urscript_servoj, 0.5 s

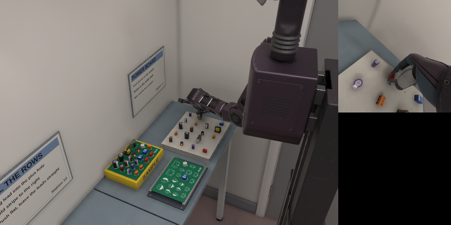R joints 10 12 27 70 -30 -73 75, 371 -471 832, 0 0 -100, -13 -99 0, 5, tips 13 27 104, 14 51 105, 6 37 55, -8 34 50, -18 33 45. Torso joints 838. Base. Camera 63 790 1792, 29 -76 -59, -94 -33 -3
servoj([0.1809, 0.2167, 0.4776, 1.2287, -0.5155, -1.2770, 1.3051])
rq_move(240)
set_thumb([0.013, 0.027, 0.104])
set_index([0.014, 0.051, 0.105])
set_middle([0.006, 0.037, 0.055])
set_ring([-0.008, 0.034, 0.050])
set_little([-0.018, 0.033, 0.045])
set_torso([0.838])
set_base([0.000, 0.000, 0.0000])

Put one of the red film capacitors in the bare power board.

servoj([0.1345, 0.2104, 0.4804, 1.4264, -0.4687, -1.3801, 1.1807])
rq_move(255)
set_thumb([0.016, 0.050, 0.095])
set_index([0.017, 0.028, 0.095])
set_middle([0.006, 0.038, 0.053])
set_ring([-0.009, 0.035, 0.048])
set_little([-0.018, 0.034, 0.043])
